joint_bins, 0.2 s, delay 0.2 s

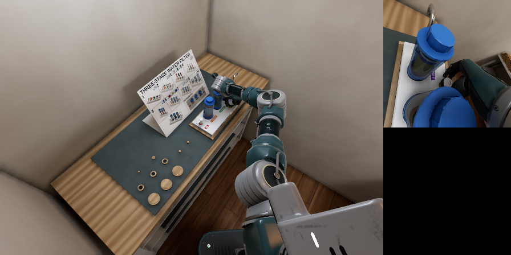R joints 110 120 -130 58 57 -78 116, -40 -780 72, 1 0 -100, -96 -29 -1, 31, tips 14 23 125, 24 69 125, 6 69 125, -9 40 61, -21 39 56. Torso joints 767. Base. Camera 240 -22 954, -4 -56 -82, -100 7 0

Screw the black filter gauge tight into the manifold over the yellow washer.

112 145 132 147 118 177 80 107 128 128 128 128 128 128 128 128 128 128 129 129 128 128 128 128 128 128 128
